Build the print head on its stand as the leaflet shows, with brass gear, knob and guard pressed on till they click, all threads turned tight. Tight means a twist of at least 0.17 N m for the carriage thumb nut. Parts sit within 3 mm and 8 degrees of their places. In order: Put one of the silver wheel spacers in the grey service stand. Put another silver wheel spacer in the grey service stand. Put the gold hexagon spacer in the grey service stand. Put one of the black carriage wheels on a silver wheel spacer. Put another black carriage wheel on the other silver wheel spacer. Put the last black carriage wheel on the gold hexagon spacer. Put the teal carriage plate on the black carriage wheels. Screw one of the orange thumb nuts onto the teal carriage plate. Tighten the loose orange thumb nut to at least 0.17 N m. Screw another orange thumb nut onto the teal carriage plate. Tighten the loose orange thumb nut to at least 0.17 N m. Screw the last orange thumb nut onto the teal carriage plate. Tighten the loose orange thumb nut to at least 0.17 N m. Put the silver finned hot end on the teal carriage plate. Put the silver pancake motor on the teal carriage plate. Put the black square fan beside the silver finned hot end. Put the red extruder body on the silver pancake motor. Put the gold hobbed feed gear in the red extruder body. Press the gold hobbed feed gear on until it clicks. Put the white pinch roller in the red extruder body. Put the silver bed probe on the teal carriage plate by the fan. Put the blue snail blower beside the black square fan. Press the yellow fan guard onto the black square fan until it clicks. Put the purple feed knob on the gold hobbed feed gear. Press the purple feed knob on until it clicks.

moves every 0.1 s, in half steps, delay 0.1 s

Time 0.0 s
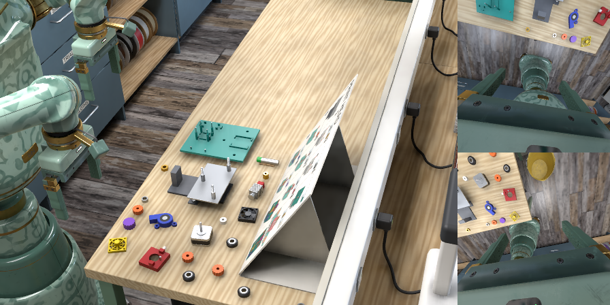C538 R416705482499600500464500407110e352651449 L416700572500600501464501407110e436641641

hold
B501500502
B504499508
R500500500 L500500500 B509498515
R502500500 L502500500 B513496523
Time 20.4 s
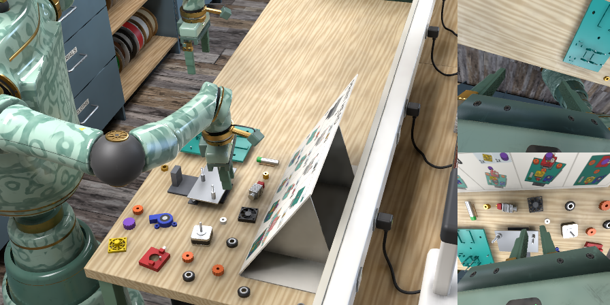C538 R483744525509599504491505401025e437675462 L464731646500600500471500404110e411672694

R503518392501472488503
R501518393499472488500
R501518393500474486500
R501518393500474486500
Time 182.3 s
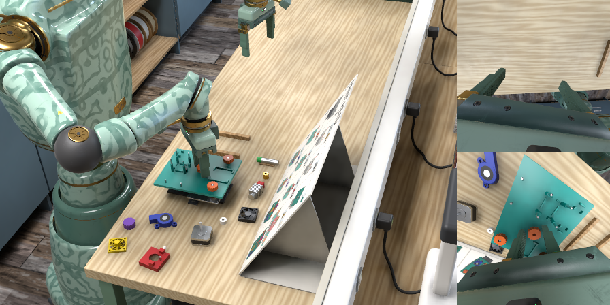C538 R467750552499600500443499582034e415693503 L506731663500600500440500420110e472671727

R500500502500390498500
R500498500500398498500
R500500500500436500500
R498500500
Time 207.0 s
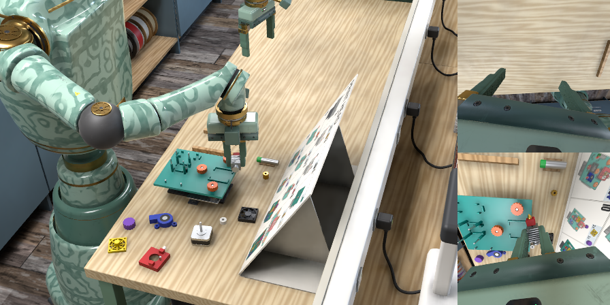C538 R485743549500600499600500506021e425684510 L506731663500600500440500420110e472672727

R448484514502436502500
R448484514500436502500
R448482514500436500500
R448482512500438500500
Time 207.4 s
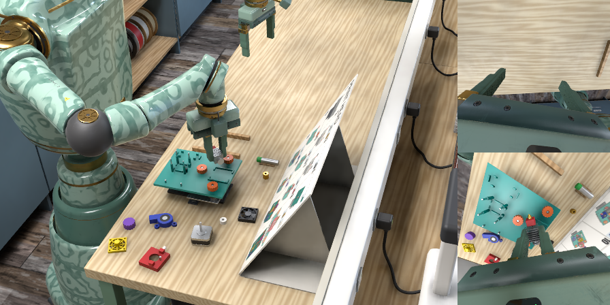C538 R474739552500600499586500551021e420685505 L506731663500600500440500420110e472672727

R446484514500438502500
R444482515500438502500
R440484515500438500500
R440502515500444500500
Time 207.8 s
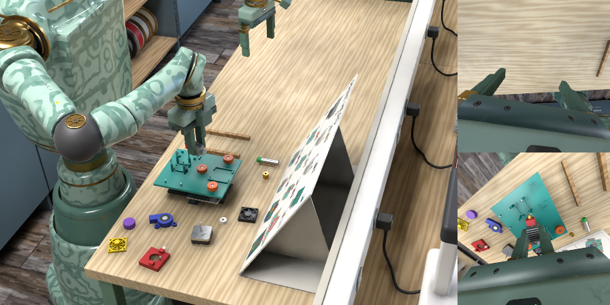C538 R462736555500600499554501584021e415684501 L506731663500600500440500420110e472672727

R446524514500454502500
R467538508500474502500
R488538503
R496524502502498500500
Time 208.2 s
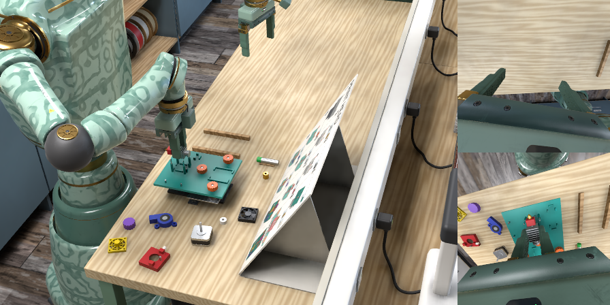C538 R455742557499600499534501594021e411690500 L506731663500600500440500420110e472672727

hold
R500500500500500500500
hold
hold
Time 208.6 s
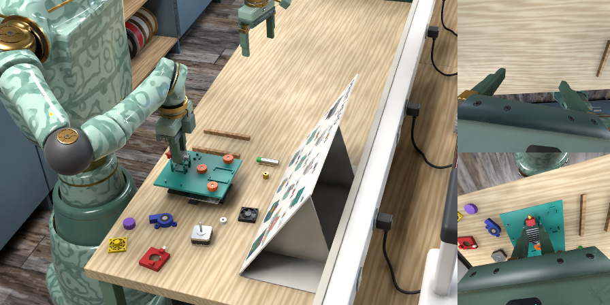C538 R455743557499600500534500594021e411691500 L506731663500600500440500420110e472672727

hold
R500502502
R500506502
R498508500
R498508500
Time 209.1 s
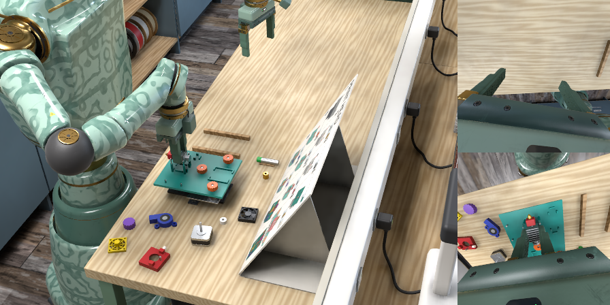C538 R455744557499600500534501594021e411691500 L506731663500600500440500420110e472672727

R498508500
R500508500
R500510500
R500510500
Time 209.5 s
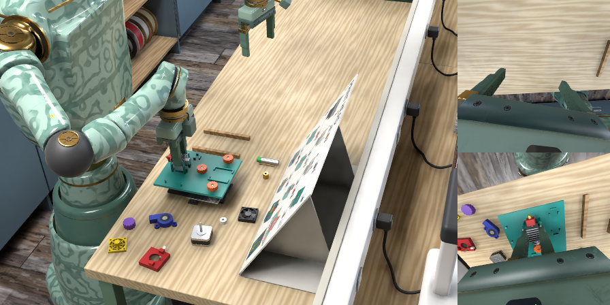C538 R455746557499600500534501594021e411693500 L506731663500600500440500420110e472672727

R498508500
R498508500
R498508500
R500508500
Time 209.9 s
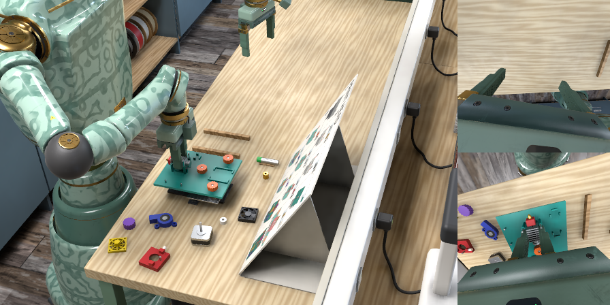C538 R455748557499600500534500594021e410694500 L506731663500600500440500420110e472672727

R500508500
hold
hold
R500500500500500500510
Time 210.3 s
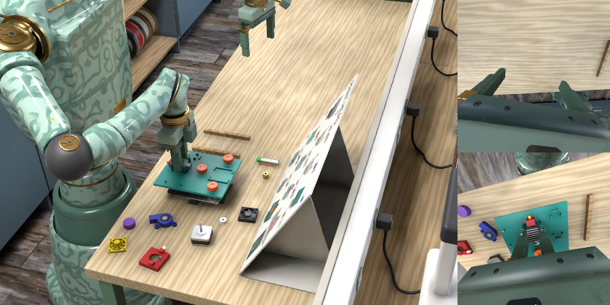C538 R455750557499600500534500594021e410695501 L506731663500600500440500420110e472672727

R500500500500500500507
hold
hold
hold
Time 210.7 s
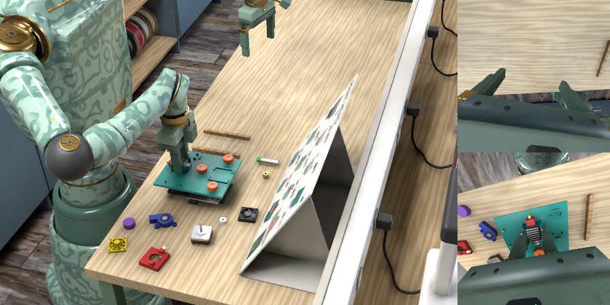C538 R455750557499600500534500594028e410695501 L506731663500600500440500420110e472672727

hold
R498468500
R498438498500504500500
R503428490500520500500
R507436479500538500503
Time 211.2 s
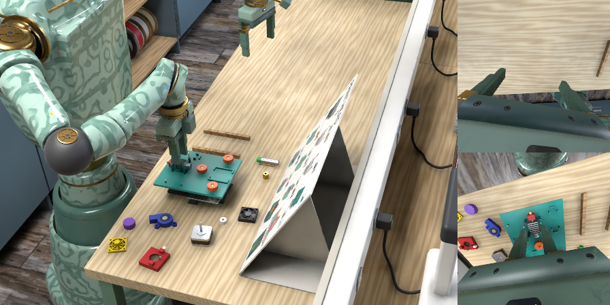C538 R455740556499600500539500592028e411688499 L506731663500600500440500420110e472672727

R508458467500554500500
R509482461500560500500
R509498459500562500500
R511506461500564500504
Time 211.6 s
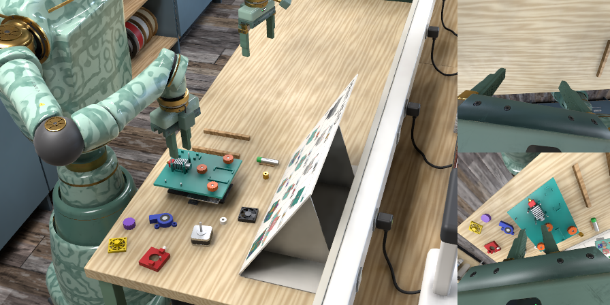C538 R457734549500600500570500572031e409682497 L506731663500600500440500420110e472672727

R510510465500564500500
R508512469500564500500
R508512469500562500500
R508512471500562500505
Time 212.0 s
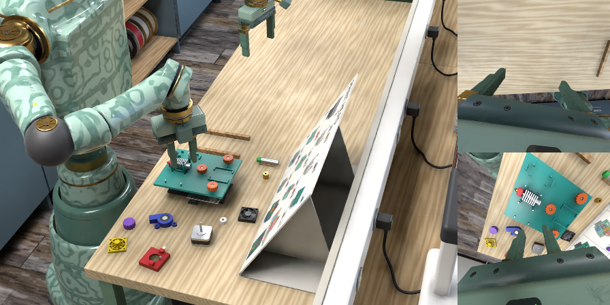C538 R459737541499600500597501526035e405680494 L506731663500600500440500420110e472672727

R508512471498562500500
R508512471500564500500
R505512472500564500500
R505512472500564500504
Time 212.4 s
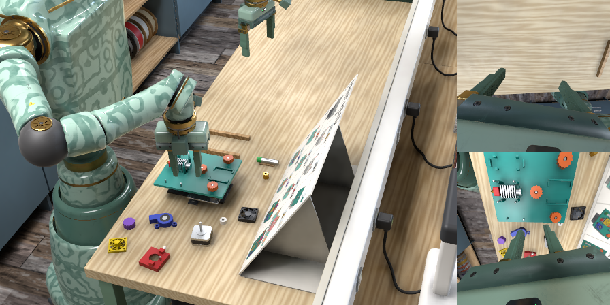C538 R461740535499600500598501478040e403679493 L506731663500600500440500420110e472672727

R507512473500562500500
R508510471500562500503
R508510471500562500500
R508512471500564500500
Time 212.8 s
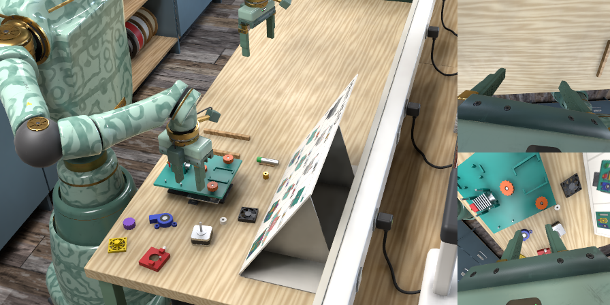C538 R462743529499600500577501437047e401679492 L506731663500600500440500420110e472672727

R508512469498564500500
R508512469498562500505
R508514467500562500500
R508514467500564500503
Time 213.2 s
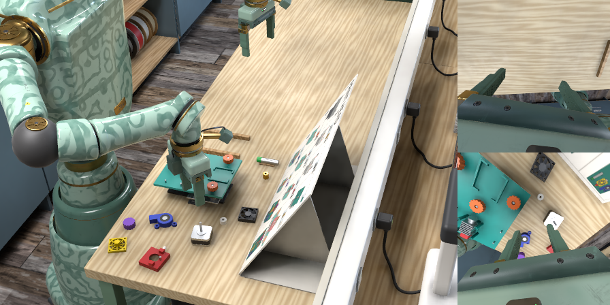C538 R464746522499600500540500408052e400679492 L506731663500600500440500420110e472672727

R508516463500564500500
R511516461500562498503
R511522459500556498500
R508522463500546500500
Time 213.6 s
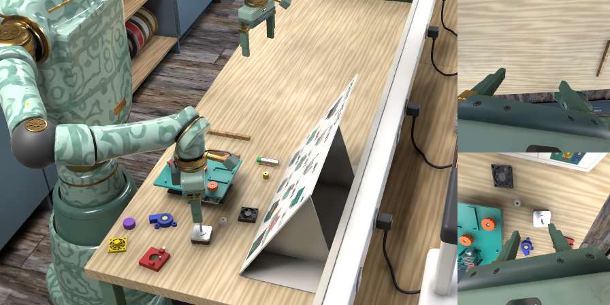C538 R467750514499600500495500400058e400680492 L506731663500600500440500420110e472672727

R505514476498526500500
R503504492498510500500
R500500500
hold
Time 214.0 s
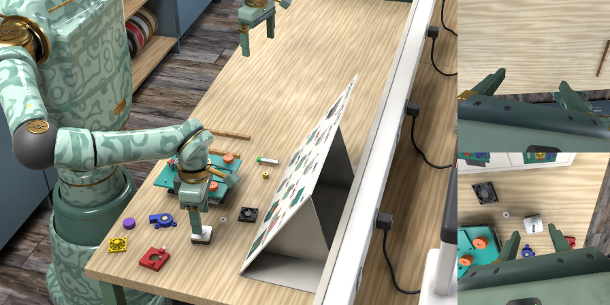C538 R468752510499600499482499402058e400680492 L506731663500600500440500420110e472672727

R498502502
R498516502
R498534502
R500542500
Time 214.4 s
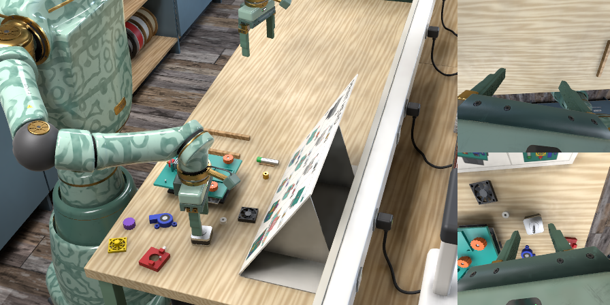C538 R467756511499600499483499402058e401682492 L506731663500600500440500420110e472672727

R500542500
R498534500
R498526500
R500512500
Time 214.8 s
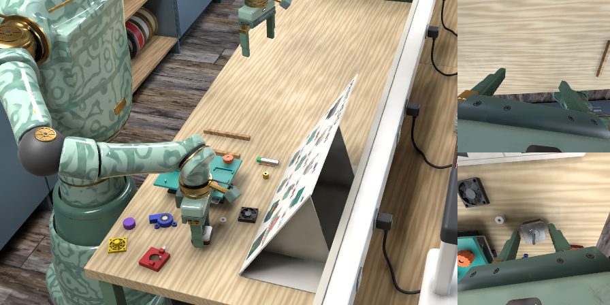C538 R467763511499600499483499402058e401686494 L506731663500600500440500420110e472672727

hold
hold
R498500500500500500477
hold
hold
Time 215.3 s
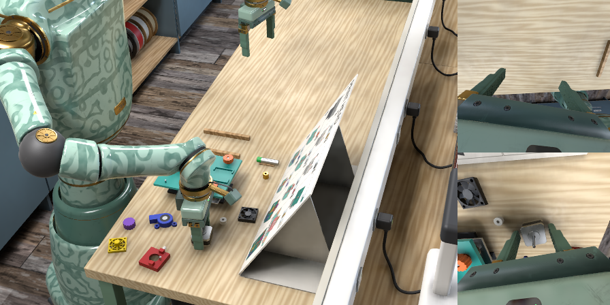C538 R467764511499600499483499402041e401686494 L506731663500600500440500420110e472672727

R500498502
hold
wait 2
R500478500
R500454500
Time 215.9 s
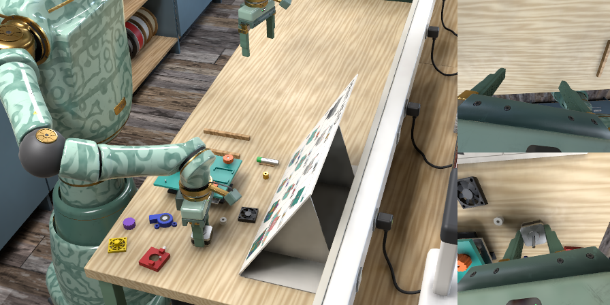C538 R467764511499600499483499402041e401686494 L506731663500600500440500420110e472672727

R501432506
R502420516500502500500
R510424537500506500500
R519440561502510500500
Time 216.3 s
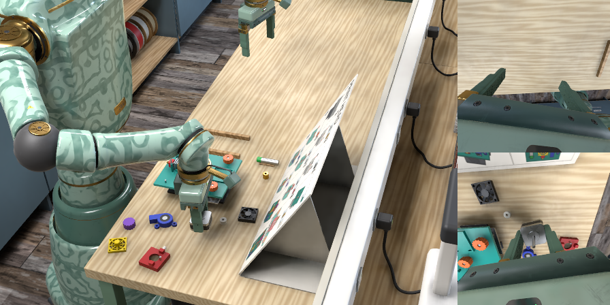C538 R468751512499600499482499402041e401680492 L506731663500600500440500420110e472672727

R524464581502512500500
R528484590500512500500
R527496594500512500500
R525498592500512500500
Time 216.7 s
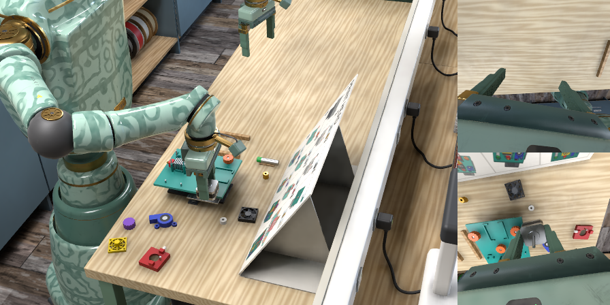C538 R473743528499600500474499403041e409676496 L506731663500600500440500420110e472672727

R522502583500510500500
R520504571500506500500
R513516546
R506524521502502498500
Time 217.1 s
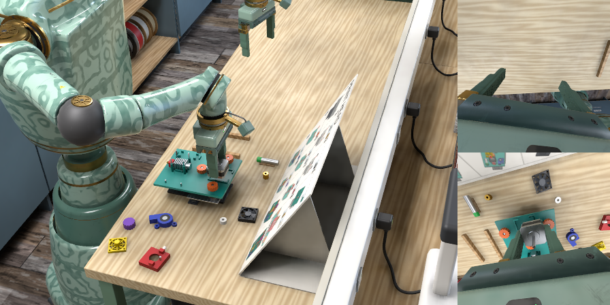C538 R478744545499600499467499406041e421676504 L506731663500600500440500420110e472672727

R499518506
hold
hold
hold
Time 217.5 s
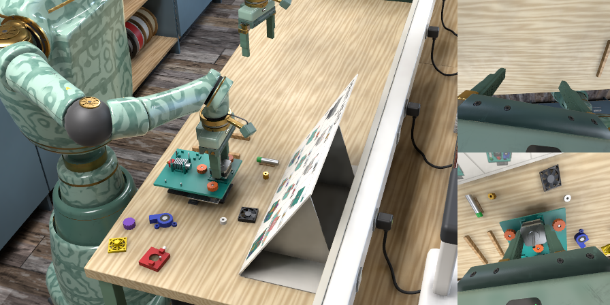C538 R478747548499600500466500406041e422678505 L506731663500600500440500420110e472672727

R500500500
hold
R498504500
R498506502
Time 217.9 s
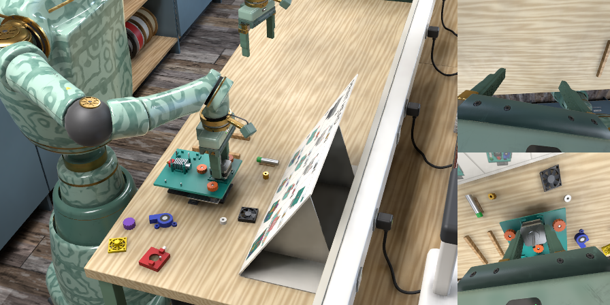C538 R479747548499600500466500406041e422678506 L506731663500600500440500420110e472672727

R498508500
R500510500
R500508500
hold
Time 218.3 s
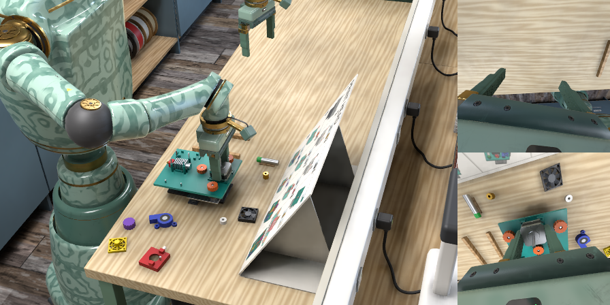C538 R478750548499600500466500406042e422680506 L506731663500600500440500420110e472672727

hold
R498500500500500500510
R498500500500500500506
hold
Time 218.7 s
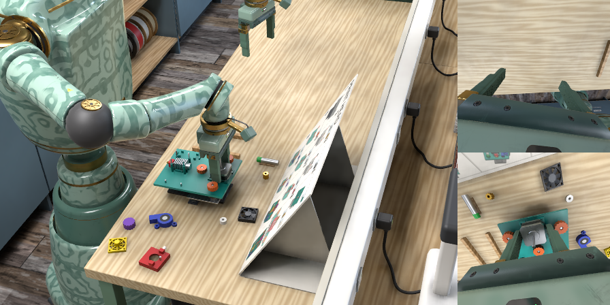C538 R478750548499600500466500406047e422680506 L506731663500600500440500420110e472672727

hold
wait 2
R500472498
R507448491500498500503
R524452467500496500500
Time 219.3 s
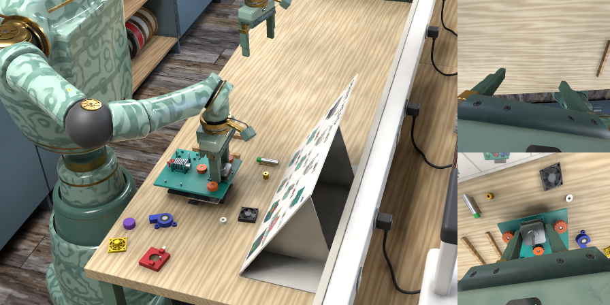C538 R479746548499600500466500406048e422677505 L506731663500600500440500420110e472672727

R541474440500492500504
R551498426500490500500
R553522424500488500500
R544548439498490500500
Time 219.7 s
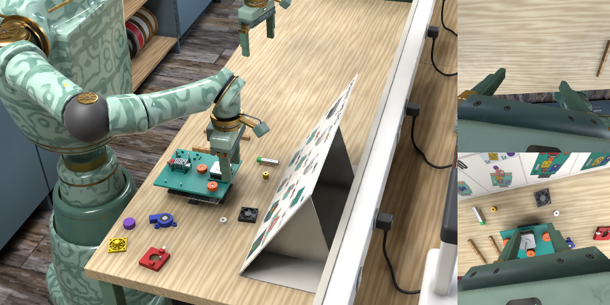C538 R488743535499600500472500404054e423678507 L506731663500600500440500420110e472672727

R529564457498492500500
R515566480
R505556495
R498532498
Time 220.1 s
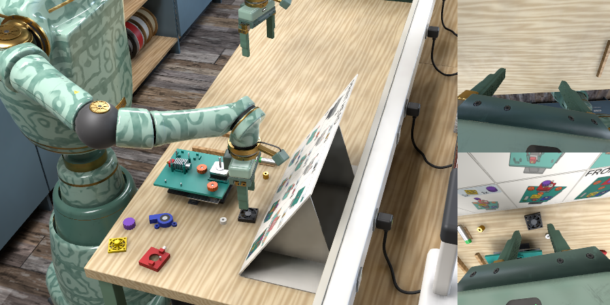C538 R493754528498600500477500403054e426684510 L506731663500600500440500420110e472672727

R498510500
hold
R500500502
R500502502
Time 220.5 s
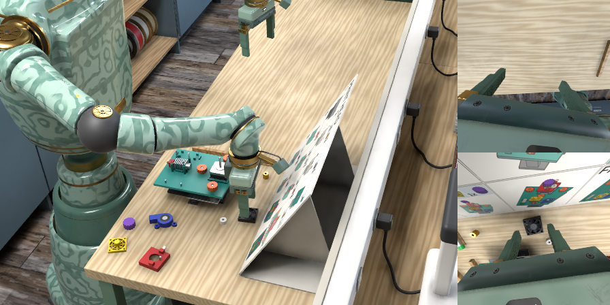C538 R493758527499600500477499403054e426686511 L506731663500600500440500420110e472672727

R500518500
R500532500
R498534500
R498526500
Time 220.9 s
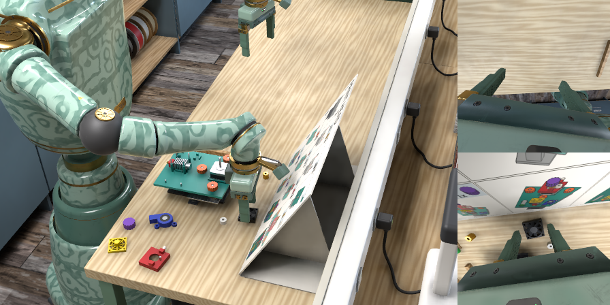C538 R493763527499600500477499403054e426688512 L506731663500600500440500420110e472672727

R498516500
hold
hold
R500498502500500498480
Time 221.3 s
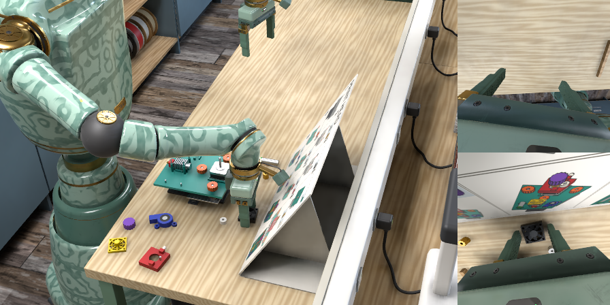C538 R493766527499600500477499403054e426691512 L506731663500600500440500420110e472672727

hold
R498498500500500500500
hold
R500498500500500500495
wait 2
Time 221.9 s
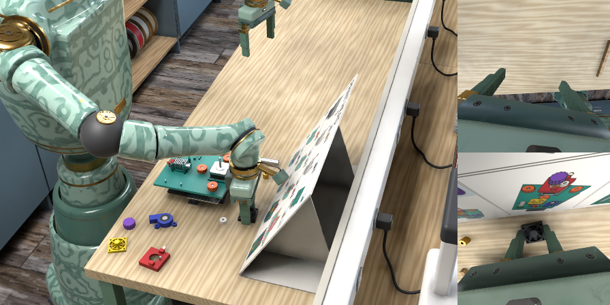C538 R493765527499600500477499403039e426691512 L506731663500600500440500420110e472672727

hold
R498476500
R498452500e499468488
R494430501
R486418502
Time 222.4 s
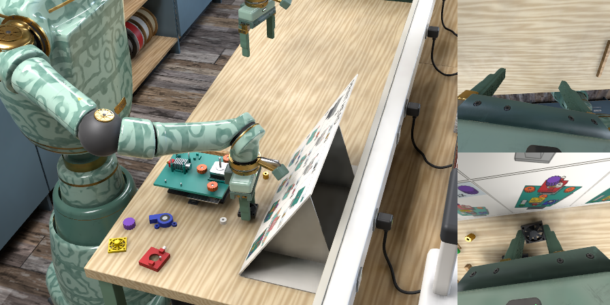C538 R493761527499600500477499403039e426687511 L506731663500600500440500420110e472672727

R461424505
R436438511
R419462524500502502500
R413480540502504502500
